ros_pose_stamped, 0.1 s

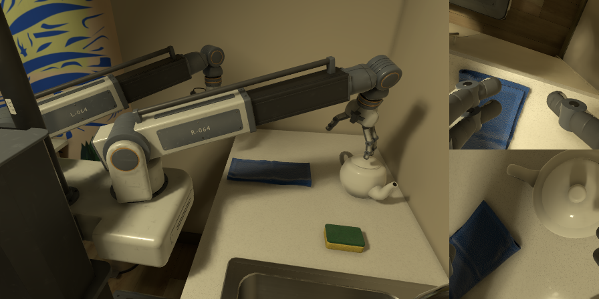R 336 -739 198, 33 9 -94, -60 -75 -28, 126, tips 0 -72 146, 12 72 146, -12 72 146. L 445 -290 177, 0 -1 -100, 97 26 0, 40, tips 0 29 145, 12 -28 146, -12 -28 147. Camera -500 -517 622, 85 17 -50, 19 -98 -2
right_pose: {position: {x: 0.3364, y: -0.7387, z: 0.1983}, orientation: {x: -0.926, y: 0.336, z: -0.140, w: 0.099}}
right_gripper: {position: 0.1261}
right_thumb: {thumb_x: 0.0000, thumb_y: -0.0724, thumb_z: 0.1459}
right_index: {index_x: 0.0115, index_y: 0.0722, index_z: 0.1464}
right_middle: {middle_x: -0.0115, middle_y: 0.0720, middle_z: 0.1464}
left_pose: {position: {x: 0.4448, y: -0.2896, z: 0.1770}, orientation: {x: 0.608, y: 0.794, z: -0.002, w: 0.002}}
left_gripper: {position: 0.0405}
left_thumb: {thumb_x: 0.0000, thumb_y: 0.0294, thumb_z: 0.1454}
left_index: {index_x: 0.0115, index_y: -0.0282, index_z: 0.1462}
left_middle: {middle_x: -0.0115, middle_y: -0.0281, middle_z: 0.1465}

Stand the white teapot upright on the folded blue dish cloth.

right_pose: {position: {x: 0.3102, y: -0.7673, z: 0.1970}, orientation: {x: -0.955, y: 0.192, z: -0.211, w: 0.085}}
right_thumb: {thumb_x: 0.0000, thumb_y: -0.0762, thumb_z: 0.1449}
right_index: {index_x: 0.0115, index_y: 0.0740, index_z: 0.1467}
right_middle: {middle_x: -0.0115, middle_y: 0.0738, middle_z: 0.1468}
left_pose: {position: {x: 0.4538, y: -0.2690, z: 0.1848}, orientation: {x: 0.569, y: 0.823, z: -0.001, w: 0.002}}
left_thumb: {thumb_x: 0.0000, thumb_y: 0.0296, thumb_z: 0.1454}
left_index: {index_x: 0.0115, index_y: -0.0280, index_z: 0.1462}
left_middle: {middle_x: -0.0115, middle_y: -0.0279, middle_z: 0.1466}
